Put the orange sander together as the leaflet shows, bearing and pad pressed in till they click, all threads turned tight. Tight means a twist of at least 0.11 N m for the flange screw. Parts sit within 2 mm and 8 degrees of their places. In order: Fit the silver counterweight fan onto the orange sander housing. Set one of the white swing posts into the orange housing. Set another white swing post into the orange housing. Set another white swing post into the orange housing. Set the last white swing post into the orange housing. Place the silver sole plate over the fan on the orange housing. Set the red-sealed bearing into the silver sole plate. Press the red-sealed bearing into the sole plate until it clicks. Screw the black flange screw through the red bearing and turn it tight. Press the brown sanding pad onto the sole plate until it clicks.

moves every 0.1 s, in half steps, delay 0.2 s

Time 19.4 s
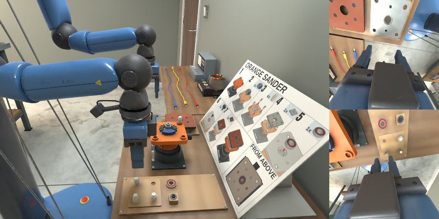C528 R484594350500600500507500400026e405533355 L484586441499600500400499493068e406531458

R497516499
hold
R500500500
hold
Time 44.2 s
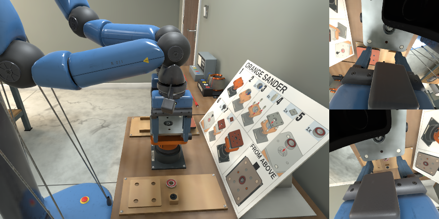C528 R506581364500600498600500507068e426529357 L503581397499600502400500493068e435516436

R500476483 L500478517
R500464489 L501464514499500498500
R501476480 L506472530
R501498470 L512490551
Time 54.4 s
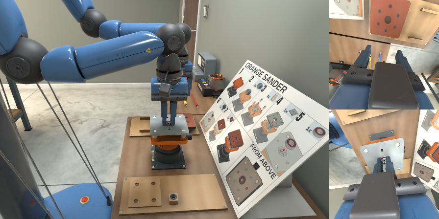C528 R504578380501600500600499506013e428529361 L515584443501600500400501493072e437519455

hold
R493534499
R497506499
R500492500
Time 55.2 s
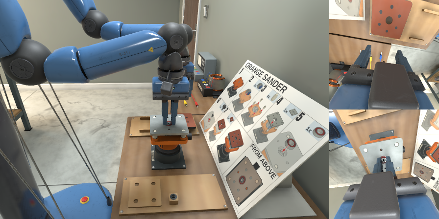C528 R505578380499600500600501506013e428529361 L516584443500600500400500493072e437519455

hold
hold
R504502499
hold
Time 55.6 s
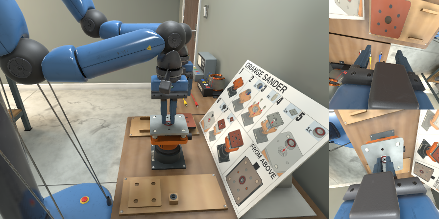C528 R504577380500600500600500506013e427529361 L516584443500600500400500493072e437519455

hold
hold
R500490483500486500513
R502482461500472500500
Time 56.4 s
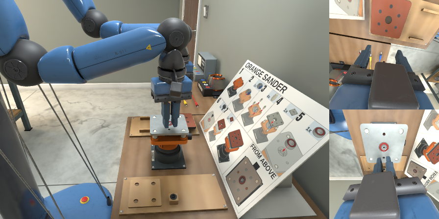C528 R506575367500600500593500537013e427529358 L516584443500600500400500493072e437519455

R505544414500436500500
R506562424499436498500
R506572433499438498500
R504574440498442501500
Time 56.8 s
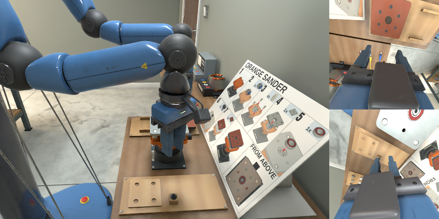C528 R507582349500600501570500572026e427529354 L516584443500600500400500493072e437519455

R503564458497462499500
R503546475499484498500
R502524488
hold
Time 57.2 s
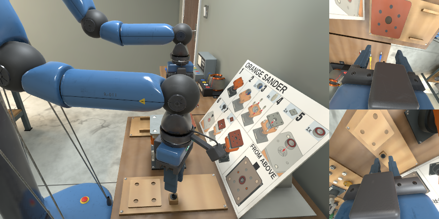C528 R508597337500600500541500591026e430528350 L516584443500600500400500493072e437519455

hold
hold
hold
hold
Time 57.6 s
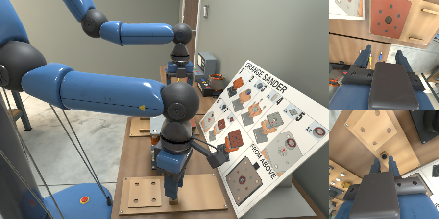C528 R508598337500600500541500591026e430528350 L516584443500600500400500493072e437519455

R498500501
hold
R498498501
hold
hold
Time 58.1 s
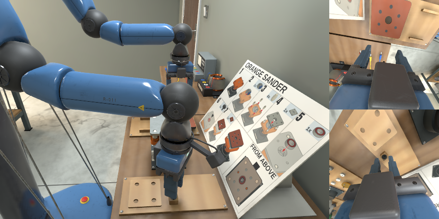C528 R508598337500600500541500591026e429528350 L516584443500600500400500493072e437519455

hold
R500512500500500500488
R500524500
R500528500
R500524500
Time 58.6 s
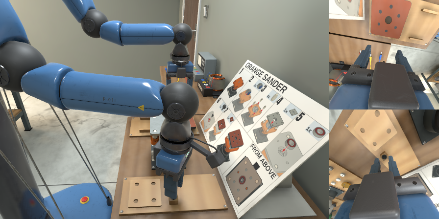C528 R507600337500600500541500591026e430528350 L516584443500600500400500493072e437519455

R500514500
hold
hold
hold
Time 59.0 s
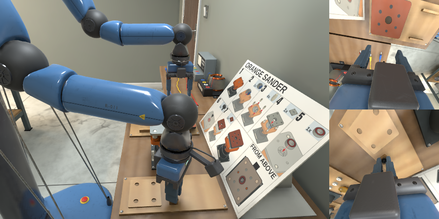C528 R508604337500600500541500591014e431528350 L516584443500600500400500493072e437519455

hold
R498500501500500500486
hold
hold
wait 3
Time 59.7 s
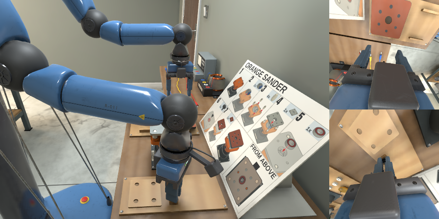C528 R508604337500600500541500591008e431528350 L516584443500600500400500493072e437519455

R500486500
R500464500
R499444509500496500500
R500434526500488500500
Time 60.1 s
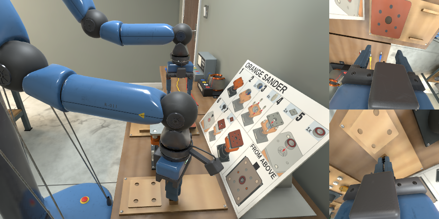C528 R508602337500600500541500591007e430528350 L516584443500600500400500493072e437519455

R497428542500482500500
R495426553500482500500
R496430560501480502500
R496432566501480502500
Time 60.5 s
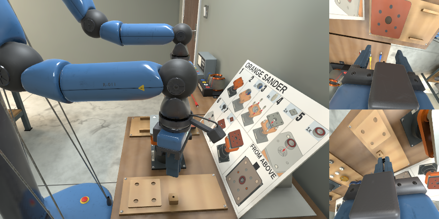C528 R507585345501600500531500595007e427529353 L516584443500600500400500493072e437519455

R495444573501480502500
R494462582500480500500
R494478588500480500500
R493492591501480502500
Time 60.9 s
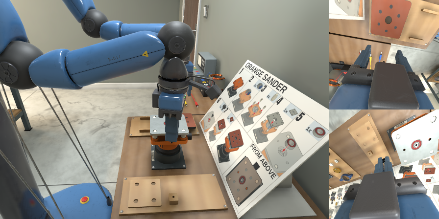C528 R506573362500600500515500599007e427529357 L516584443500600500400500493072e437519455

R493502580503484501500
R496508560502488499500
R498508533
R499502513500498500500
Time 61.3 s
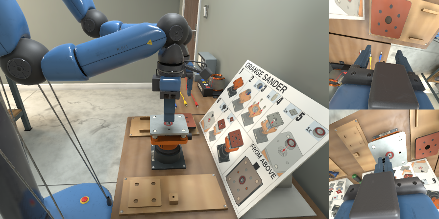C528 R505573377500600500504500600007e428529360 L516584443500600500400500493072e437519455

hold
hold
hold
R500500500
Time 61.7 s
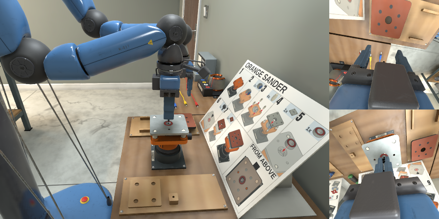C528 R505573380500600500502500600007e428528361 L516584443500600500400500493072e437519455

R500502500
R500504500
R500508500
R499508498
R499508498
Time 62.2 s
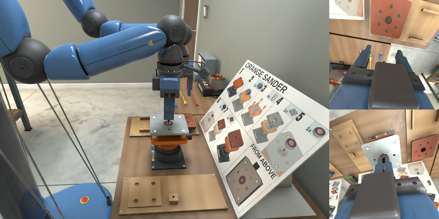C528 R505574380500600500502500600007e428529361 L516584443500600500400500493072e437519455

R500508500
R500510500
R500508500
R500508500
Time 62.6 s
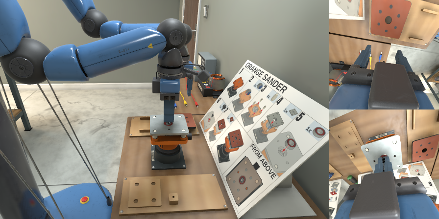C528 R505576380500600500502500600007e428529361 L516584443500600500400500493072e437519455

R500506500
R500504500
hold
hold
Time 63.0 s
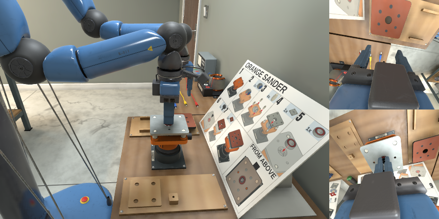C528 R505577380500600500502500600007e428529361 L516584443500600500400500493072e437519455

R500504500500548500500
R500506500500598500500
R500506500500616500500
R500506500500618500500
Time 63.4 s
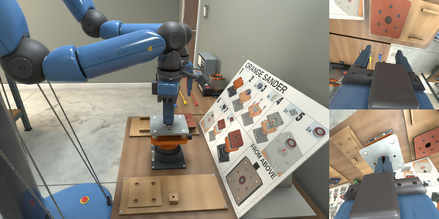C528 R505577380500600500527500596007e428529361 L516584443500600500400500493072e437519455

R500506500500618500500
R500506500500618500500
R500506500500618500500
R500506500500618500500
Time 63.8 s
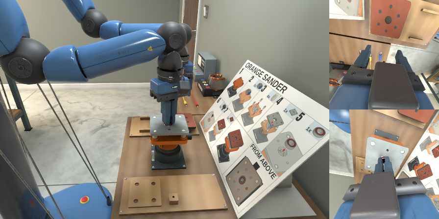C528 R505577380500600500591500541007e428529361 L516584443500600500400500493072e437519455

R500506500500618500500
R500506500500618500500
R500506500500618500500
R500506500500618500500
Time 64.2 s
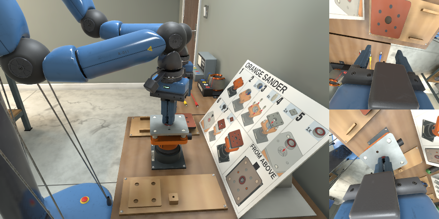C528 R505577380500600500584500446007e428529361 L516584443500600500400500493072e437519455

R500506500500618500500
R500506500500618500500
R500506500500618500500
R500506500500618500500
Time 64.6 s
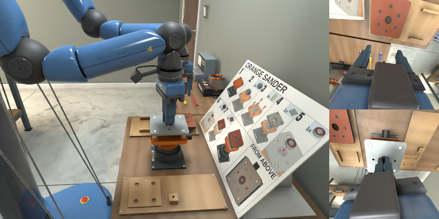C528 R505577380500600500511500401007e428529361 L516584443500600500400500493072e437519455

R500506500500618500500
R500506500500618500500
R500506500500618500500
R500506500500620500500
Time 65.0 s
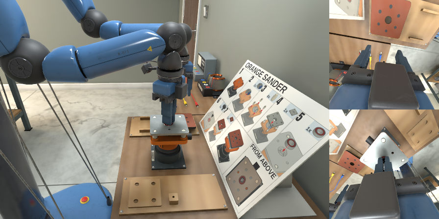C528 R505577380500600500430500428007e428529361 L516584443500600500400500493072e437519455

R500506500500620500500
R500506500500618500500
R500506500500618500500
R500506500500618500500
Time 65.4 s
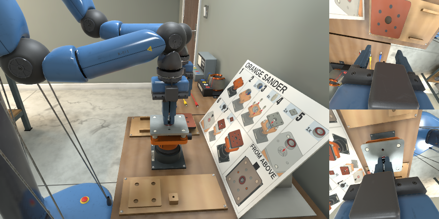C528 R505577380500600500400500498007e428529361 L516584443500600500400500493072e437519455

R500506500500618500500
R500504500500610500500
R500504500500570500500
R500502500500526500500
